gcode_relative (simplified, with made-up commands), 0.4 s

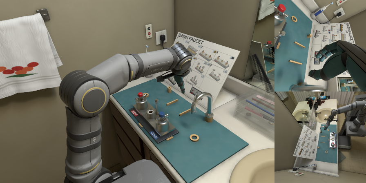R 223 -449 199, -8 -21 -97, 87 -49 3, 34, tips 13 16 105, 20 63 105, 6 63 105. Base. Camera -302 -14 630, 77 -35 -54, -47 -87 -11

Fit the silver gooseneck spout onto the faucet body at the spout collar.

G91 G1 X-42.8 Y-34.5 Z2.9 A0.5 B2.4 C19.7 S34.0
